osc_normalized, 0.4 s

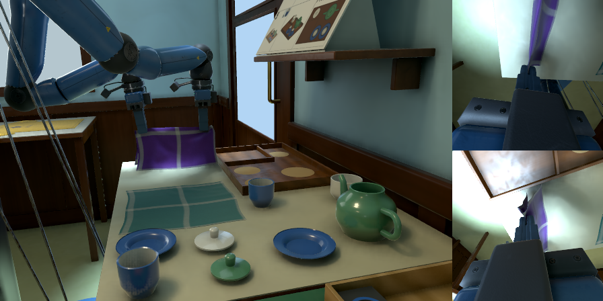R 506 195 885, 0 3 -100, -13 -99 -3, 2. L 311 219 886, 11 1 -99, -14 -99 -3, 2. Base. Camera 334 -937 1088, 20 95 -24, 98 -22 -3

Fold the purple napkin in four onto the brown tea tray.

[0.044, 0.035, 0.098, 0.139, -0.025, -0.056, 1.00, 0.044, 0.074, 0.100, 0.119, -0.157, -0.062, 0.89, 0.000, 0.000, 0.000]
